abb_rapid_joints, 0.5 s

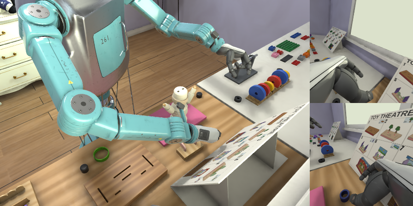R joints 68 37 -93 73 94 -13 29, 586 -118 809, -6 63 -77, 99 10 0, 28, tips 15 17 124, 15 76 126, 6 43 74. L joints 43 25 -39 94 11 -51 101, 652 117 951, 47 -67 -57, -82 -57 0, 28, tips 15 -17 125, 15 -76 125, 6 -43 75. Torso joints 307. Base. Camera 612 -671 1460, -29 67 -68, 92 38 -2
T_ROB_R: MoveAbsJ [68.3,37.3,-93.2,72.7,94.3,-12.7,28.9], vmax, fine, tool0;
T_ROB_R: g_MoveTo 27.6;
T_ROB_R: Set_thumb [15.5,17.4,124.1];
T_ROB_R: Set_index [15.5,76.4,125.6];
T_ROB_R: Set_middle [6.2,43.5,74.4];
T_ROB_L: MoveAbsJ [43.1,25.4,-39.5,94.4,11.2,-51.0,100.6], vmax, fine, tool0;
T_ROB_L: g_MoveTo 28.1;
T_ROB_L: Set_thumb [15.2,-16.7,124.7];
T_ROB_L: Set_index [14.9,-76.5,125.3];
T_ROB_L: Set_middle [6.2,-43.2,74.6];
Set_torso [306.9];
Set_base [0.0,0.0,0.0];

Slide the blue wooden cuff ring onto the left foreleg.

T_ROB_R: MoveAbsJ [63.0,32.8,-82.7,64.4,109.3,-23.6,0.9], vmax, fine, tool0;
T_ROB_R: g_MoveTo 28.1;
T_ROB_R: Set_thumb [16.0,16.8,124.8];
T_ROB_R: Set_index [15.7,76.7,124.9];
T_ROB_R: Set_middle [6.2,43.5,74.6];
T_ROB_L: MoveAbsJ [43.1,25.4,-39.4,94.6,11.3,-51.2,100.6], vmax, fine, tool0;
T_ROB_L: g_MoveTo 28.3;
T_ROB_L: Set_thumb [15.8,-16.4,124.6];
T_ROB_L: Set_index [14.8,-76.6,125.3];
T_ROB_L: Set_middle [6.1,-43.2,74.7];
